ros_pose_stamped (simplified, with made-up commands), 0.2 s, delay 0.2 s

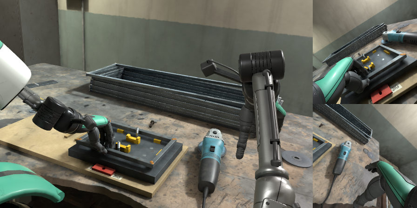R 609 -346 203, 0 1 -100, 100 5 0, 96, tips 15 -12 123, 21 106 124, 4 106 125, -13 107 122, -28 104 102. L 549 33 71, 33 -12 -94, -94 -12 -31, 7, tips 15 -35 123, 22 -58 127, 4 -57 125, -12 -56 122, -27 -57 109. Base. Camera 6 -509 500, 77 53 -35, 59 -80 7
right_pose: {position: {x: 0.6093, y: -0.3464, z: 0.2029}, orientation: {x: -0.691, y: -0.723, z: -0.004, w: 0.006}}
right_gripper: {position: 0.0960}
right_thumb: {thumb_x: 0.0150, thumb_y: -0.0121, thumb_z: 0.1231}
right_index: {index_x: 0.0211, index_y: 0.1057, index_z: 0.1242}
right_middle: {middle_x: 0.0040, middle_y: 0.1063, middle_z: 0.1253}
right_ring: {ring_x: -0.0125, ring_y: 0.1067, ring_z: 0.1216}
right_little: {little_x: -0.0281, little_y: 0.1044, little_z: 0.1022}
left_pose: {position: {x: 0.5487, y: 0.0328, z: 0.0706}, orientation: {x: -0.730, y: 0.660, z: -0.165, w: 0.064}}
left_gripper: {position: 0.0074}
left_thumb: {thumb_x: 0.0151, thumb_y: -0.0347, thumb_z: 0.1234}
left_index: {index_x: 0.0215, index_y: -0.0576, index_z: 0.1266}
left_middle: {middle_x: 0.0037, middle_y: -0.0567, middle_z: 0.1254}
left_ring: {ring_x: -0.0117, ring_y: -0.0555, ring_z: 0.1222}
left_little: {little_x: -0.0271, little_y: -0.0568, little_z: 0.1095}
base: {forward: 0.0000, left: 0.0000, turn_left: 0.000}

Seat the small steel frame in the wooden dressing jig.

right_pose: {position: {x: 0.6089, y: -0.3463, z: 0.2033}, orientation: {x: -0.691, y: -0.723, z: -0.004, w: 0.006}}
left_pose: {position: {x: 0.5491, y: 0.0338, z: 0.0609}, orientation: {x: -0.730, y: 0.659, z: -0.171, w: 0.065}}
left_gripper: {position: 0.0000}
left_thumb: {thumb_x: 0.0130, thumb_y: -0.0730, thumb_z: 0.1033}
left_index: {index_x: 0.0181, index_y: -0.0237, index_z: 0.1070}
left_middle: {middle_x: 0.0047, middle_y: -0.0438, middle_z: 0.1184}
left_ring: {ring_x: -0.0108, ring_y: -0.0463, ring_z: 0.1182}
left_little: {little_x: -0.0270, little_y: -0.0569, little_z: 0.1095}
base: {forward: 0.0000, left: -0.0001, turn_left: 0.000}
